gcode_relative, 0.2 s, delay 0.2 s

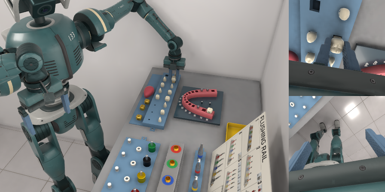R 358 -212 370, 0 0 -100, 0 -100 0, 110. L 238 573 54, 0 1 -100, 90 43 1, 25. Base. Camera 982 -467 923, -54 58 -62, 74 67 -3

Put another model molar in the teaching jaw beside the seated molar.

T2 G91 G1 X40.3 Y-18.1 Z12.3 A0.1 B-0.1 C10.6 S0.0
